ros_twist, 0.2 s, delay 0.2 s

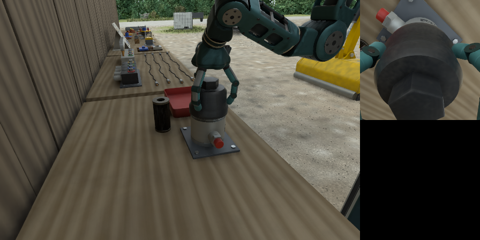R 327 268 139, 0 0 -100, -91 42 0, 96, tips 0 -59 152, 48 28 152, -48 28 152. Base. Camera 13 728 364, 60 -65 -47, -74 -67 -3

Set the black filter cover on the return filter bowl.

twist: {linear: {x: 0.000, y: 0.001, z: -0.003}, angular: {x: -0.01, y: -0.01, z: 0.05}}
gripper: {position: 0.094}
thumb: {thumb_x: 0.000, thumb_y: -0.068, thumb_z: 0.005}
index: {index_x: 0.121, index_y: 0.043, index_z: 0.020}
middle: {middle_x: -0.120, middle_y: 0.048, middle_z: 0.020}
cmd_vel: {linear: {x: 0.000, y: 0.000}, angular: {z: 0.00}}
